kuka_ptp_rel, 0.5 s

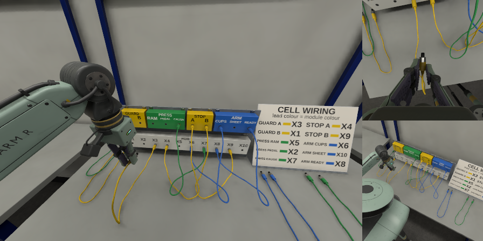R joints -104 107 49 116 -124 -105 -17, 509 206 199, 18 -4 -98, -16 -99 1, 14. Torso joints 572. Base. Camera 247 11 481, 88 10 -46, 12 -99 0

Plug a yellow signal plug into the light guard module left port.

PTP_REL {A1 10.41, A2 3.63, A3 10.37, A4 -20.34, A5 8.72, A6 0.42, A7 5.24}
GRIP(0.2)
SET_torso({t1 1.2})
